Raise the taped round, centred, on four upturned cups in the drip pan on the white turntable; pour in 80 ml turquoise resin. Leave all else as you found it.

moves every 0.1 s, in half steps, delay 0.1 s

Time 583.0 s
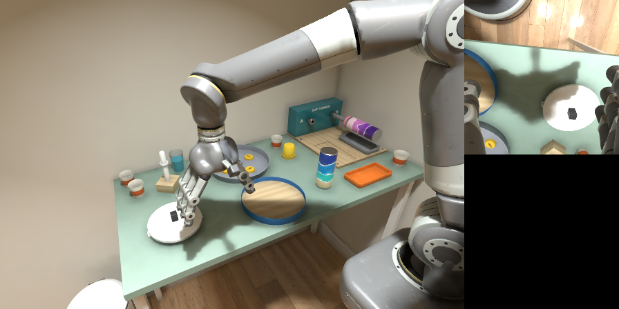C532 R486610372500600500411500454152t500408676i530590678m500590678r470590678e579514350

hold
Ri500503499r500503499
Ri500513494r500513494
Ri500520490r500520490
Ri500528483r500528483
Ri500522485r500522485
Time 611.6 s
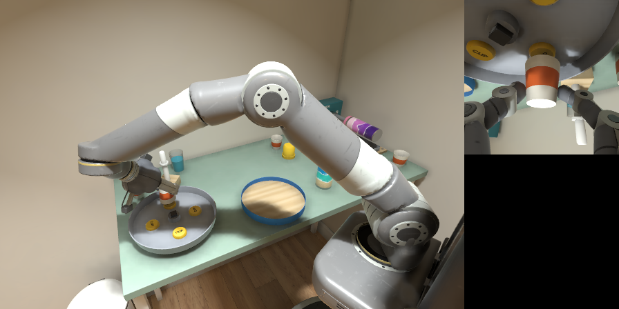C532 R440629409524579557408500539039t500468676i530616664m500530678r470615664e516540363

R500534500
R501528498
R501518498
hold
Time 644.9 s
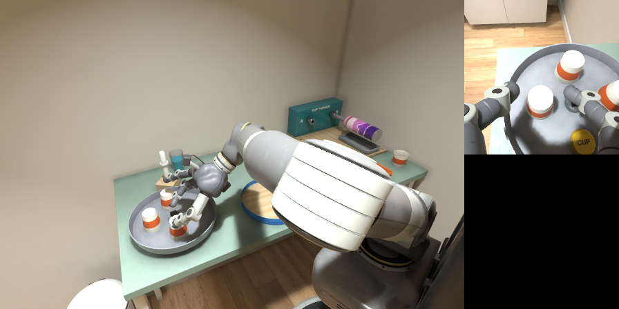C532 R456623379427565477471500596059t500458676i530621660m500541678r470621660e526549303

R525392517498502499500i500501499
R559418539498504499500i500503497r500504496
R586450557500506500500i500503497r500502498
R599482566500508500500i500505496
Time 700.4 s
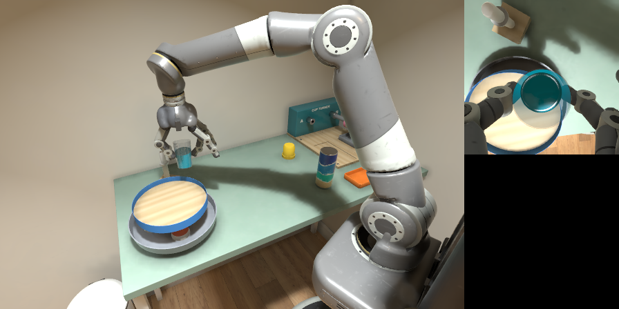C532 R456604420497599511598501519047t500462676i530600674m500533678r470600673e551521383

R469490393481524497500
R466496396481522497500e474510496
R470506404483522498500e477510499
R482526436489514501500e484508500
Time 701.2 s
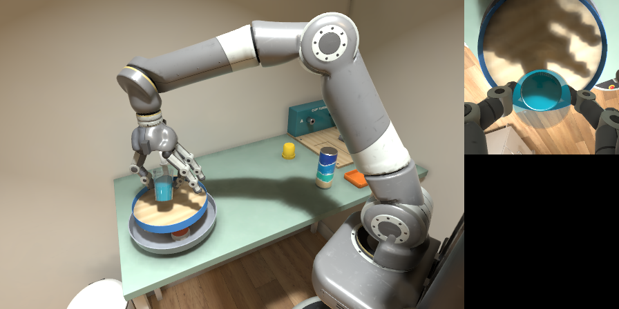C532 R447609390500600495600500495047t500462676i530600674m500533678r470600673e544524380

hold
R500500500497500500500
R500500500487500502500
R500502500477500501500
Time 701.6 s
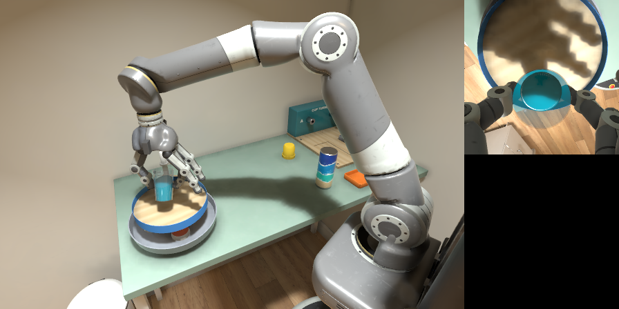C532 R447609390500600493600500495047t500462676i530600674m500533678r470600673e544524381

R500504500467500501500
R500504497463500502500
R501504498463500502500
R501504498466500502500
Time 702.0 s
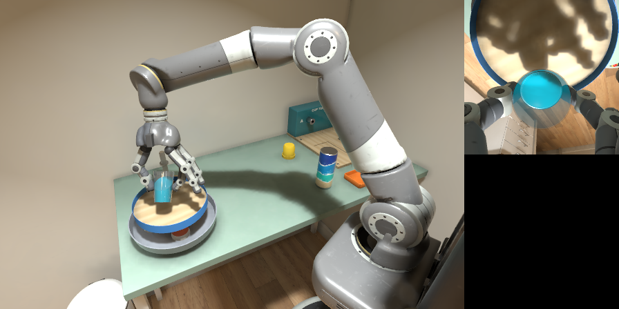C532 R447610389499595469600500495047t500462676i530600674m500533678r470600673e544527388

R500504500469500502500
R500504500473500500500
R500504500477500501500
R500504500482500503500
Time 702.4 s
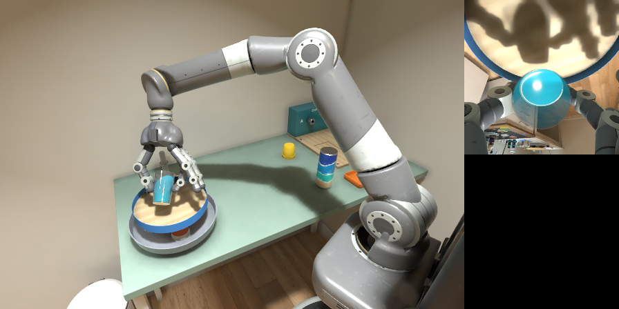C532 R447610389498586449600500495047t500462676i530600674m500533678r470600673e542532396

R501504498486500501500
R500502500487500499500
R500504500486500501500
R502504501486500501500
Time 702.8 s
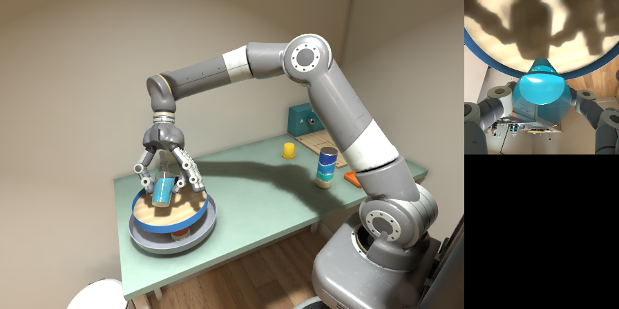C532 R447611388497580440600500496047t500462676i530600674m500533678r470600673e542535401

R502504501489500501500
R499504502489500501500e501516523
R500504500487500499500
R502504501487500499500
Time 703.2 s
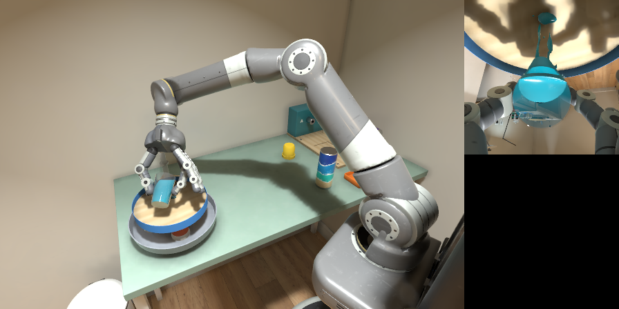C532 R447612388497574433600500495047t500462676i530600674m500533678r470600673e542539405

R500504500487500502500
R500504500487500502500
R500504503489500501500
R500502503489500501500
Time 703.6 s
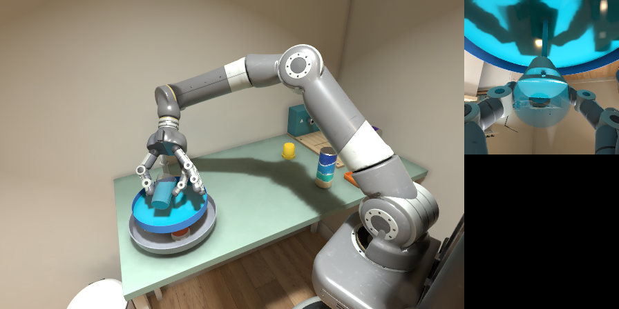C532 R447613388496567426600500495047t500462676i530600674m500533678r470600673e541542409

R502502501487500499500
R502502501487500499500
R500502500489500501500
R500502500487500502500
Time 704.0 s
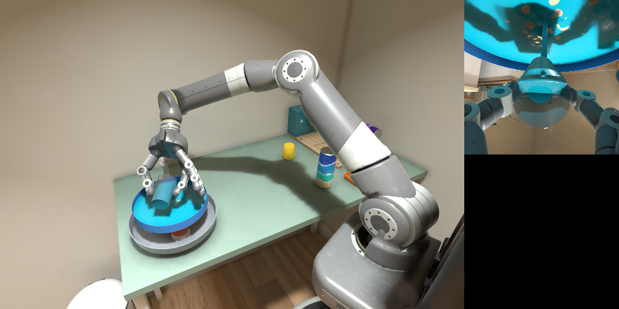C532 R447613388497560420600500496047t500462676i530600674m500533678r470600673e540546413

R502502501487500502500
R500502503487500499500
R499498502487500499500
R499498502489500501500
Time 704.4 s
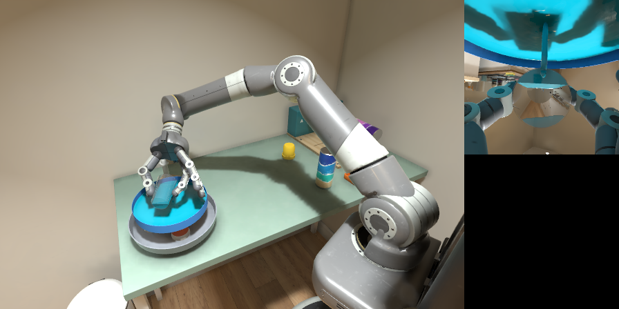C532 R447613388496552415600500496047t500462676i530600674m500533678r470600673e540550416

R502500501489500501500
R502500501489500501500
hold
R500500500497500500500
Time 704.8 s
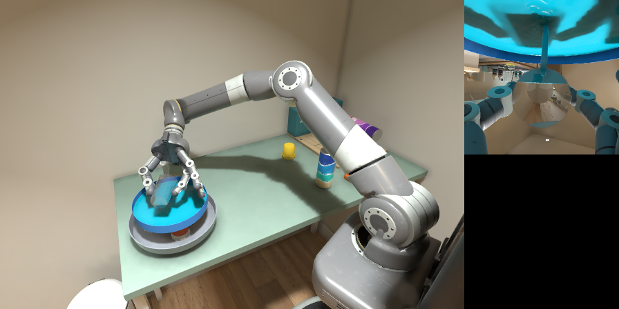C532 R447613389496545411600500496047t500462676i530600674m500533678r470600673e539553419

hold
hold
hold
hold
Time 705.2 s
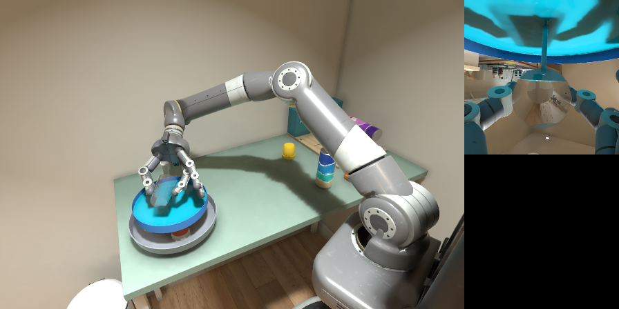C532 R447613389496545411600500496047t500462676i530600674m500533678r470600673e539554419

hold
hold
hold
hold
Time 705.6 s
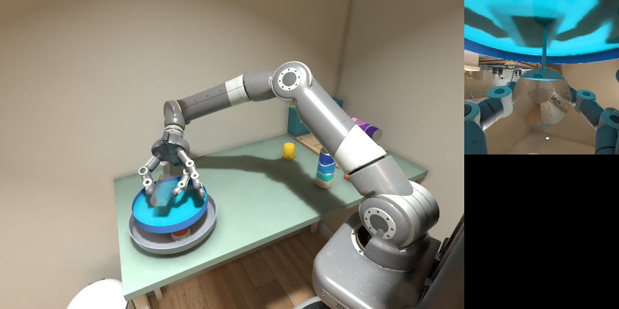C532 R447613389496545411600500496047t500462676i530600674m500533678r470600673e539554419

hold
hold
hold
hold
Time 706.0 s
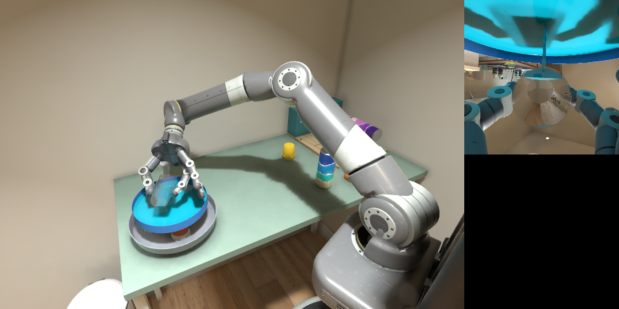C532 R447613389496545411600500496047t500462676i530600674m500533678r470600673e539554419

hold
hold
hold
R501496498514500499500
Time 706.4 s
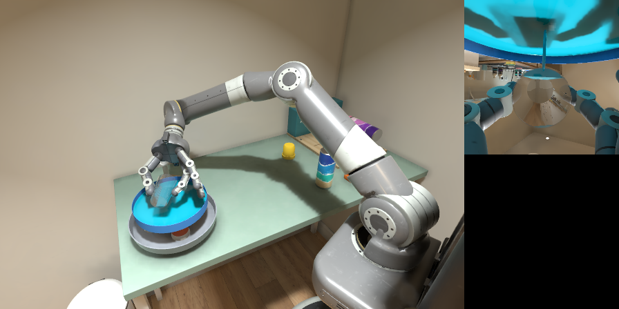C532 R447613389496545411600500496047t500462676i530600674m500533678r470600673e539554419

R501494498528500498500
R501488493542500497500
R498488496552500498500
R500486497557500499500e514430427
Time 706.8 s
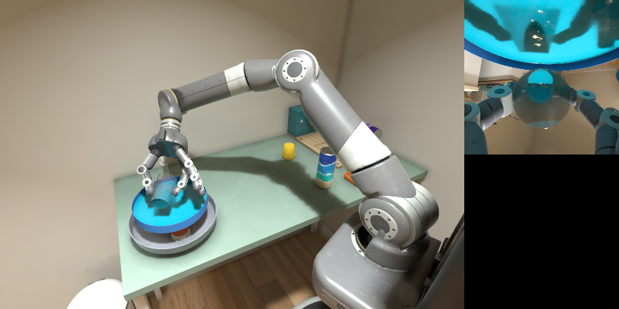C532 R447612388497565424600500495047t500462676i530600674m500533678r470600673e540545412

R500484497558500498500e514438427
R501484498556500496500
R500486500556500496500
R502488501558500498500
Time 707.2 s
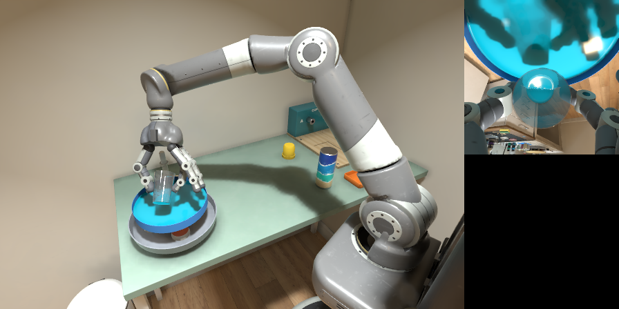C532 R447610389498591458600500495047t500462676i530600674m500533678r470600673e543532396

R502484507556500496500
R509468529547494498500
R517458560535486499500
R529474592527480500500
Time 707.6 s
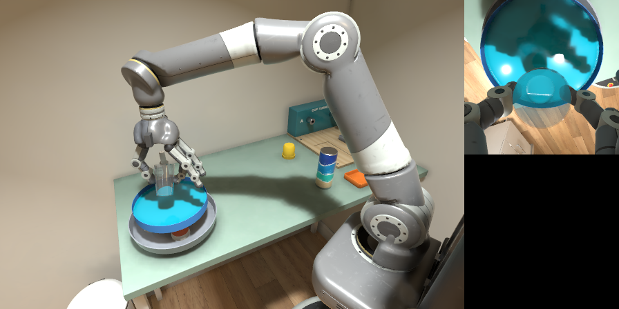C532 R449605394499600494600501499047t500462676i530600674m500533678r470600673e545524381

R535498611521476500500
R535512618518472500500
R529512621519472503500e521500524
R512512623520472504500e513506530
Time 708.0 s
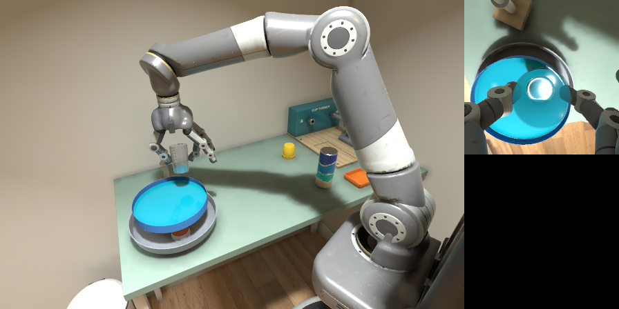C532 R456604419498599510598500518047t500462676i530600674m500533678r470600673e550522382

R497514622522472506500e501512533
R475514619520472507500
R459512616519472509500
R446514610519472509500
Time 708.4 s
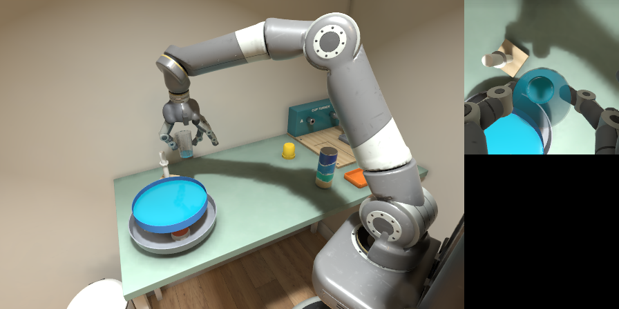C532 R453607446490597523592500539047t500462675i530600674m500533678r470600673e550525390

R437518605518472510500
R438534597516474512500
R446558586515480510500e477550554
R464590553509488508500
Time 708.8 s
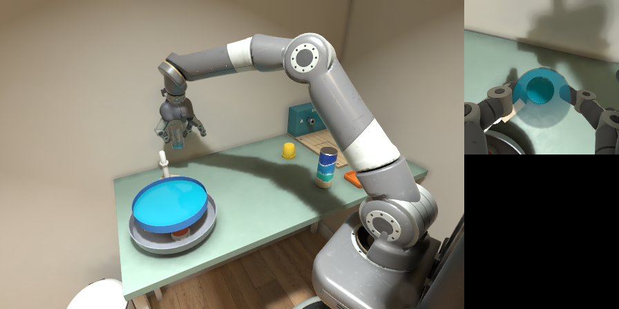C532 R440613469479592532582499557047t500463675i530600674m500533678r470600673e543534400

R482614524505494507500
R493610505
R498594499
R500568497
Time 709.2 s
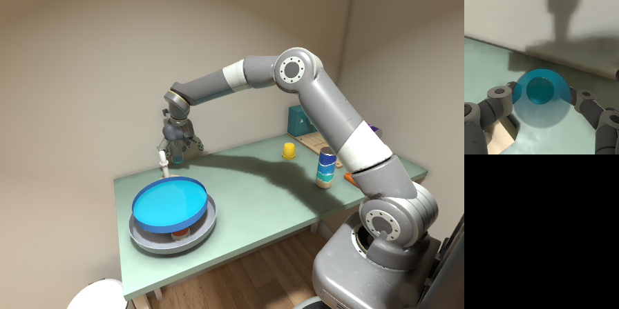C532 R437635474475591533579500561047t500462675i530600674m500533678r470600673e539543408

R500542497
R500518497
hold
hold
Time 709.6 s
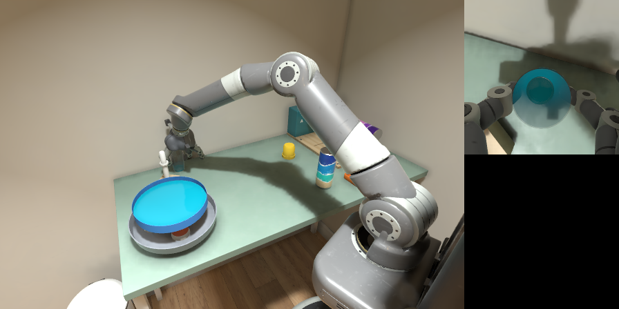C532 R437643474474591534580500561047t500462675i530600674m500533678r470600673e537545410

Rt500504500m500494499
R500498500t500501500m500498500
Rt500499500m500501500
R500494500t500498500m500502500
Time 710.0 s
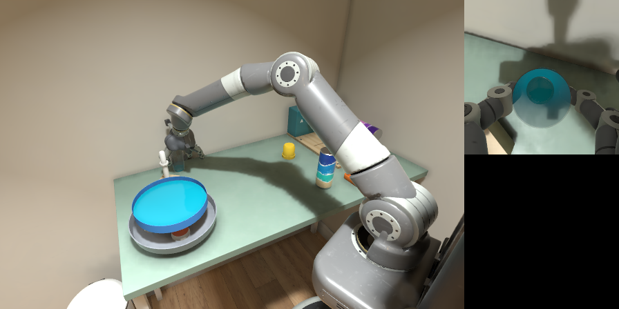C532 R437643474474591534580500561048t500462676i530600674m500534678r470600673e537545410

R500478500t500496500m500503500
R501460498t500495500m500504500e510490498
R503438497t500488500i500512493m500513500r500512493e515482492
R505420494t500485500i500516490m500517500r500518489e517474483
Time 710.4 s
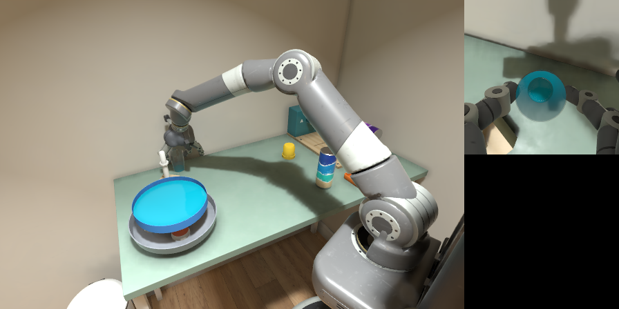C532 R437637474474591534580500560056t500458676i530600674m500538678r470600673e538544409

R510408485t500488500i500516489r500518488e523468477
R516402479i500514490r500514490e525464474
R516402479i500510492e524464473
R516410479r500505496
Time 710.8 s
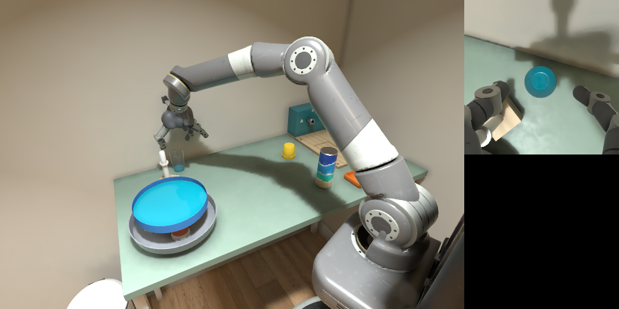C532 R439616470474590534580500560084t500446676i530621660m500553678r470621660e544537404

R512432484r500502498
R509454489i500503497
R504478495i500503497r500501499
Ri500503497
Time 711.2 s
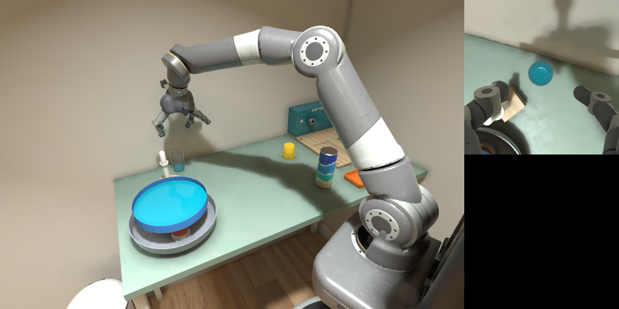C532 R442603467474591534580500561085t500445676i530620661m500553678r470624657e547531399

hold
Ri500503497
Ri500503497
Ri500503497
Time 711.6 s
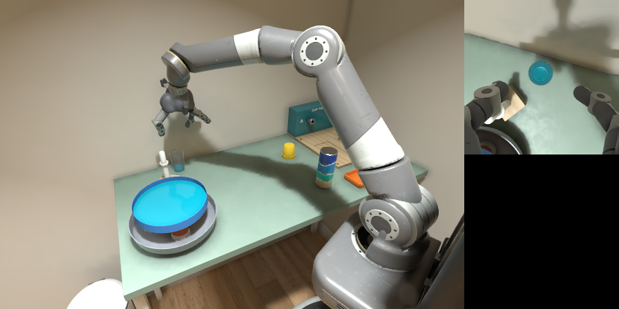C532 R442602467474591533580500561085t500445676i530618663m500553678r470624657e547531399

Ri500504497
hold
hold
Ri500505496
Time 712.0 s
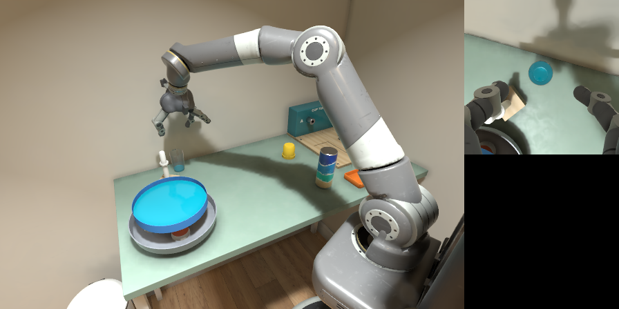C532 R442603467474591533580500561085t500445676i530619662m500553678r470624657e547531399

Ri500505496
Ri500504496
hold
Ri500503497
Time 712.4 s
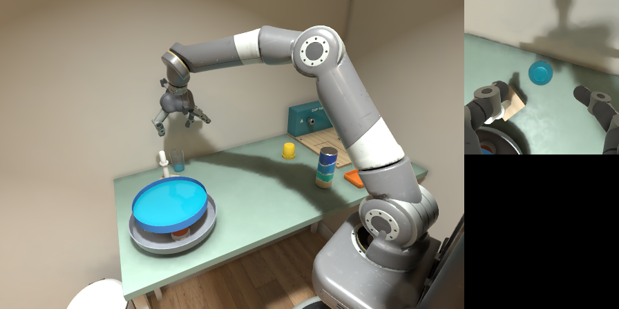C532 R442603467474591533580500561085t500445676i530622659m500553678r470624657e547531399

Ri500503497
hold
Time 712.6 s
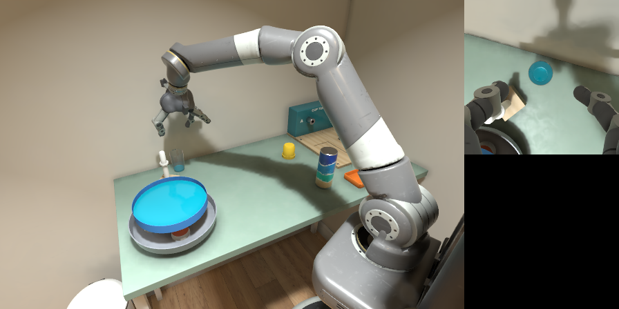C532 R442603467474591533580500561085t500445676i530621660m500553678r470624657e547531399

hold
hold
Ri500503497
hold
hold
Ri500503497
hold
Ri500503497
Ri500506495
hold
Ri500505496
Ri500503497
done
